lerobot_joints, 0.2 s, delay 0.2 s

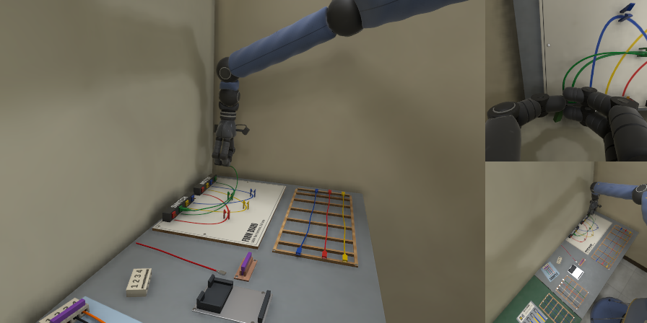R joints 81 64 -111 50 -62 18 3, 716 -898 79, 4 4 -100, 22 98 5, 0, tips 0 -12 158, 15 4 160, -15 6 160. Torso joints 862. Base. Camera 538 330 446, 8 -96 -27, -99 -10 4
{"j1.pos": 80.6, "j2.pos": 64.2, "j3.pos": -110.8, "j4.pos": 49.6, "j5.pos": -62.2, "j6.pos": 17.6, "j7.pos": 2.7, "grip.pos": 0, "thumb_x.pos": 0.0, "thumb_y.pos": -12.1, "thumb_z.pos": 158.2, "index_x.pos": 15.2, "index_y.pos": 4.4, "index_z.pos": 159.7, "middle_x.pos": -15.2, "middle_y.pos": 6.1, "middle_z.pos": 160.0, "t1.pos": 862.3, "forward.pos": 0.0, "left.pos": 0.0, "turn_left.pos": 0.0}

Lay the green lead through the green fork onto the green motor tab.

{"j1.pos": 75.7, "j2.pos": 65.1, "j3.pos": -113.3, "j4.pos": 47.1, "j5.pos": -54.0, "j6.pos": 34.0, "j7.pos": -14.3, "grip.pos": 0, "thumb_x.pos": 0.0, "thumb_y.pos": -8.6, "thumb_z.pos": 156.2, "index_x.pos": 15.2, "index_y.pos": 1.7, "index_z.pos": 158.7, "middle_x.pos": -15.2, "middle_y.pos": 2.0, "middle_z.pos": 158.1, "t1.pos": 863.0, "forward.pos": 0.1, "left.pos": 0.0, "turn_left.pos": 0.1}
